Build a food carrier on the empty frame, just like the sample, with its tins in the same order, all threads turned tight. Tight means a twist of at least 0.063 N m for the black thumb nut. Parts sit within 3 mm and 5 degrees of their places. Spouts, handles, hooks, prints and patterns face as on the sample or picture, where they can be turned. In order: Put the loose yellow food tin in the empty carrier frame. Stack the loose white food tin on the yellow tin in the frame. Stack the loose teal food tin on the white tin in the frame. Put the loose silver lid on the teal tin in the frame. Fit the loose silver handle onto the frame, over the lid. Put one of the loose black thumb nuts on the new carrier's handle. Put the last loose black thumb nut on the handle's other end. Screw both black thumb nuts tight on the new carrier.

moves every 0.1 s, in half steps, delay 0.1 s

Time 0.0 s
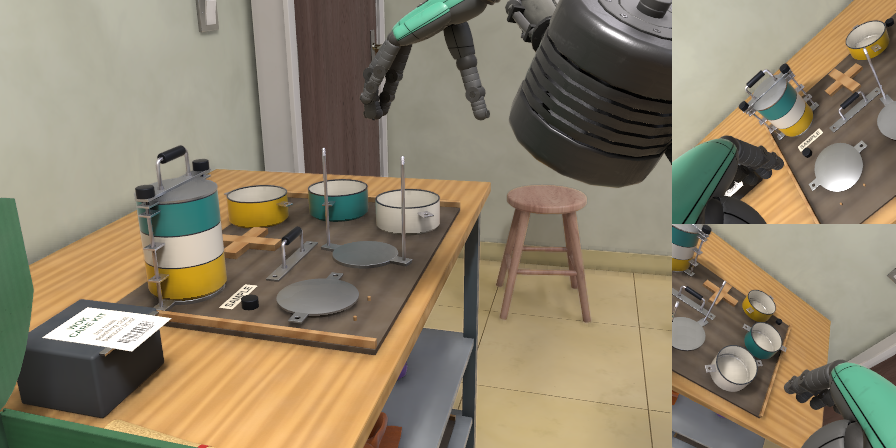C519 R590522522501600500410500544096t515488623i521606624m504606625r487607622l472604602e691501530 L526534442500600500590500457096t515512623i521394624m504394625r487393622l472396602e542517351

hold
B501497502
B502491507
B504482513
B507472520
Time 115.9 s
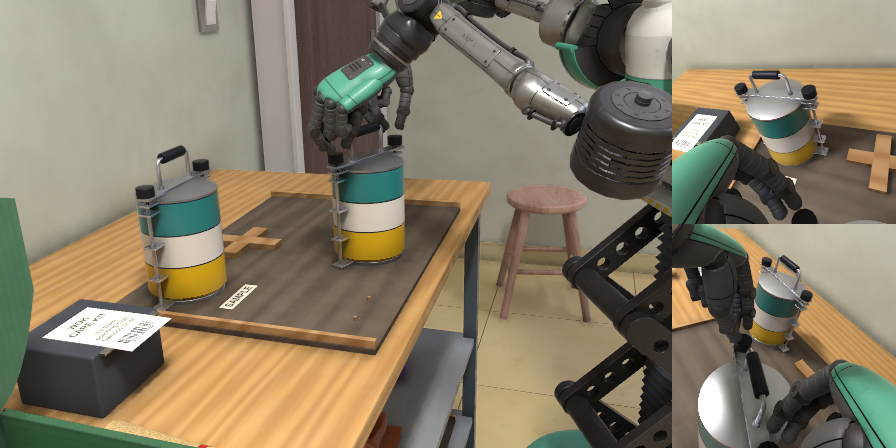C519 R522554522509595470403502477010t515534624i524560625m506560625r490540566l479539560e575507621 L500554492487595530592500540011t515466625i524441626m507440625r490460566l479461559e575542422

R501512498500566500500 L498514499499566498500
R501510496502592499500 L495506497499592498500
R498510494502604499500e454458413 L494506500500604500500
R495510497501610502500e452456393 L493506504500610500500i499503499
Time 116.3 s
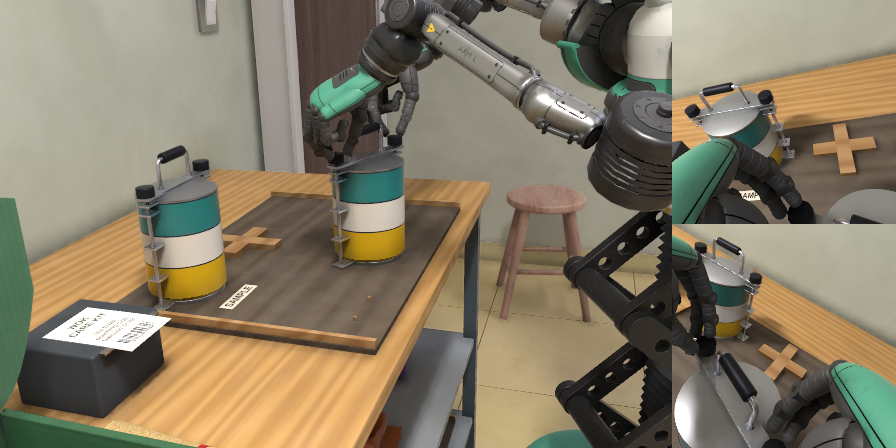C519 R522556522493595469403501525011t516534624i524560625m506560625r490540566l479539560e572504616 L500555492502595532600500493013t515466625i524438626m507439626r490460566l479461559e578544419

R496508499501614502500t498499500e454464376 L493506506500612500500
R498506501502612501500e459482377 L494504508500610500500i499503499
R499494498502576501500 L498492507500576500500
R499480498502532499500t498497501 L501478504i500502499
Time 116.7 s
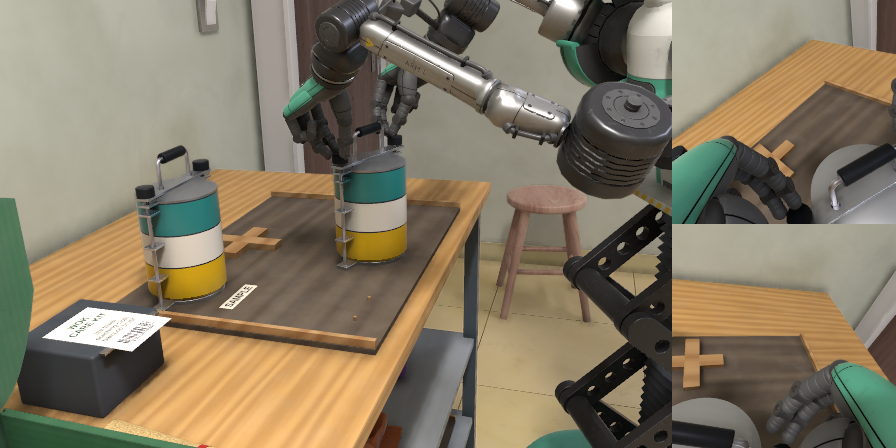C519 R521555523472594483448500586009t515536624i524560625m506560625r490540566l479539560e563497593 L499555492523595521567500426012t515467625i524440626m506440625r490460566l479461559e572543426

R500478500t499498501 L503474503500508500500t500499499i500502499m500501500
Rt501500500
Li500499501
hold
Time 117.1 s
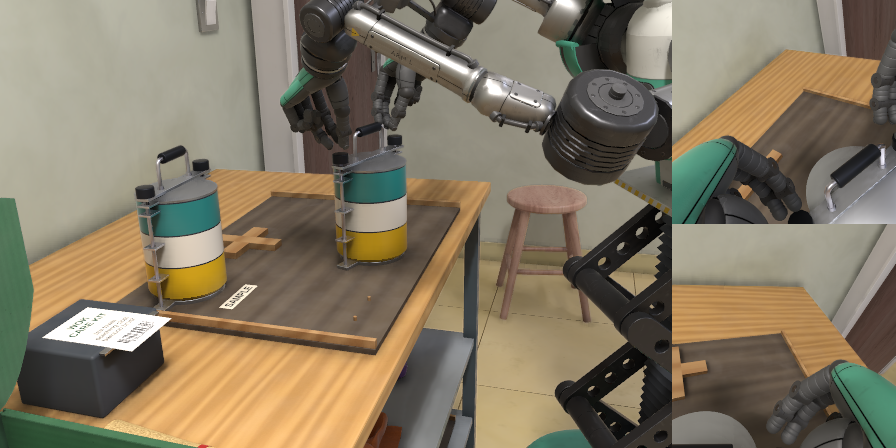C519 R521552523471594485454499589011t514533625i524560625m506560625r490540566l479539560e562496588 L500552492525595519561500421009t515466624i523442625m506441625r490460566l479461559e570540430

Lm500499500
hold
R506498500501480502500 L502498501500478500500
R513498503501436502500e523500570 L507498504500436500500
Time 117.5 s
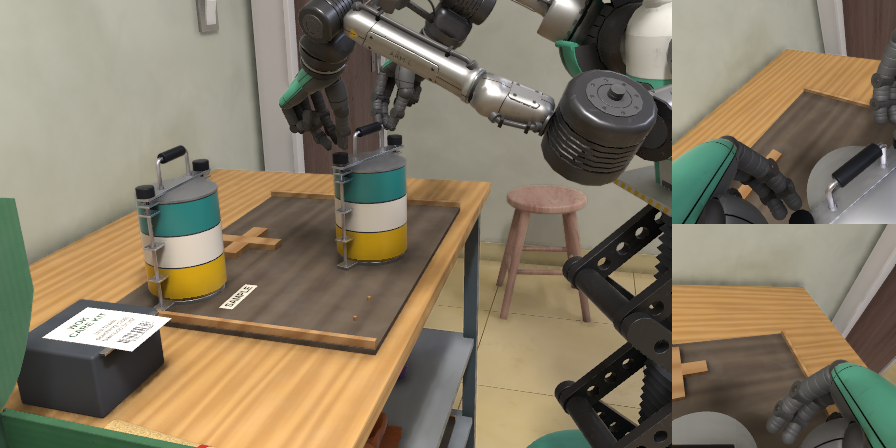C519 R520552522471594485453499588011t515534624i524560625m506560625r490540566l479539560e562496588 L499552492525595519563499422010t515466624i524441626m506440625r490460566l479461559e570540430

R516498506498402501500e538514610 L511500503500402500500
R510498508500390500500e546532624 L512500505502390499500
R502498506500390500500e547546614 L507498504502390499500
R497500505498392501500 L505500503502394499500
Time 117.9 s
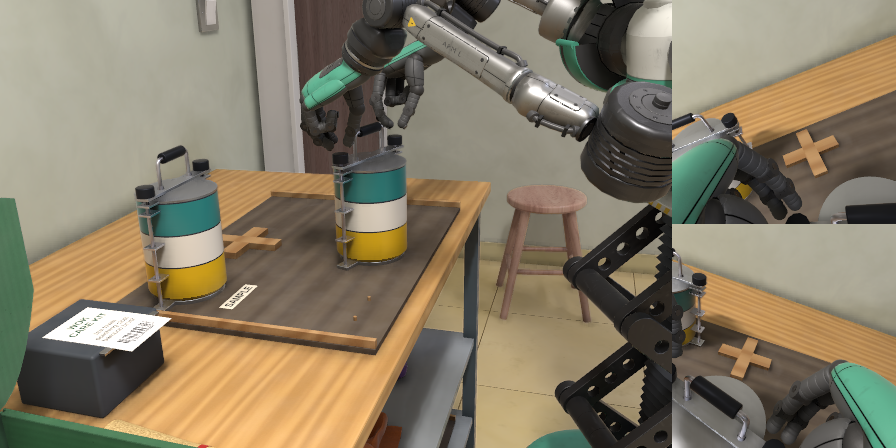C519 R524553522488595471407499538011t515534624i524560625m506560625r490540566l479539560e569498607 L500552493507595531598500480010t515466624i523441626m506440625r490460566l479461559e576542419

R495500503498400501500 L502502501500400500500
R494512502498434501500e521534540 L502514501500434500500
R496526501498478501500e506516513 L500526500499478498500
R501522498500534500500e486502485 L499522496499534498500
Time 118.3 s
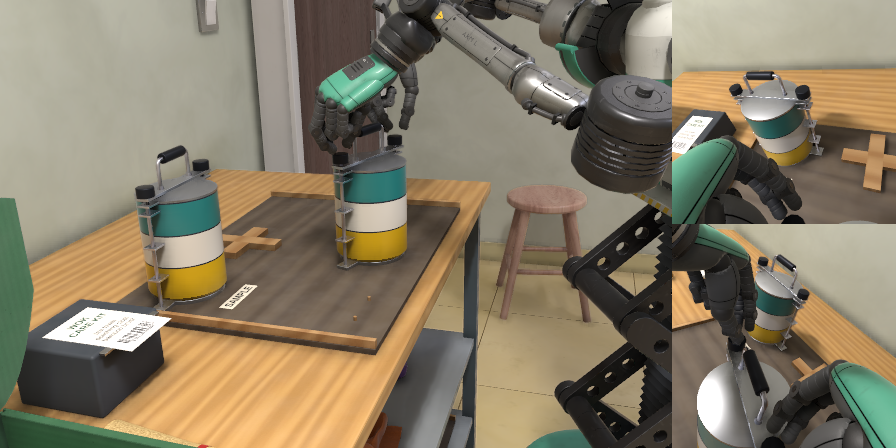C519 R524555523507595469402501480011t515534624i524560625m506560625r490540566l479539560e576508622 L500554494488594530593500537011t515466624i523441626m506440625r490460566l479461559e574540422

R505512497500578500500e467484455 L497514497499578498500
R505510495499602498500e453466426 L495512497499602498500m500500501
R500510494499610498500m500503502e445458397 L492508500500610500500t499501501
R498510494499614498500e444466376 L490508501500612500500t498501501
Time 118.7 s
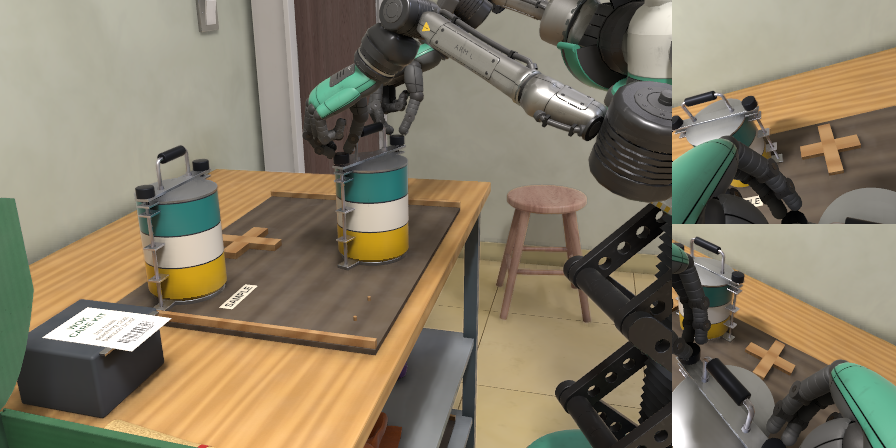C519 R524555523488595470406500535010t515534624i524560625m506558624r490540566l479539560e570505615 L500555493506595531598500482010t517465624i523441626m507439625r490460566l479461559e578542418

R498506494500616500500m500502502e451476372 L492508502500614500500t497502501
R499498496500600500500e472472387 L495502503502598499500m499502500
R499484496502556499500e498462432 L497486503502556501500t495503501
R499474498502502499500m501499500e518460491 L500478500502502501500
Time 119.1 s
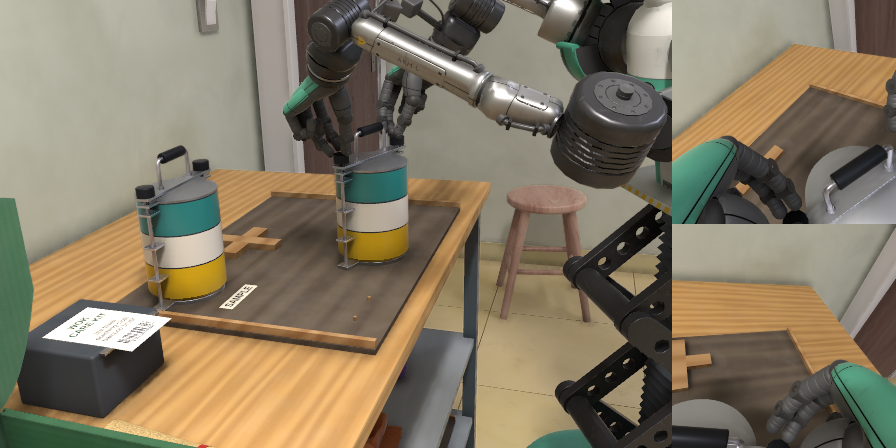C519 R523555523470594485454500589012t515534624i524560625m506562626r490540566l479539560e562498591 L500555494525595519562499422010t517465624i523441626m506440626r490460566l479461559e571540428

R501478502500442500500m500499499 L503480497500444500500t497501500m500501500
R503490505500404500500m500499499 L508492498500404500500t501499500m501499500
R502498508500390500500m500499499 L511498501502390499500e536518451
R499500504500388500500 L509498502502390499500e518520481
